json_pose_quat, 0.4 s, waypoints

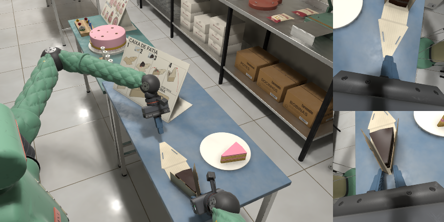R 614 -140 35, 7 68 -73, 100 -10 0, 25. L 647 203 66, -5 -53 -85, -100 10 0, 0. Camera 218 -611 960, 37 66 -65, 87 -49 0
{"right": {"position": [0.614, -0.140, 0.035], "rotation": [0.246, -0.688, -0.625, -0.273], "gripper": 0.025}, "left": {"position": [0.647, 0.203, 0.066], "rotation": [0.205, 0.646, -0.712, 0.185], "gripper": 0.000}}

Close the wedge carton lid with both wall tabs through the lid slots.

{"right": {"position": [0.614, -0.141, 0.035], "rotation": [0.248, -0.687, -0.627, -0.273], "gripper": 0.024}, "left": {"position": [0.647, 0.195, 0.054], "rotation": [0.147, 0.658, -0.726, 0.132], "gripper": 0.040}}
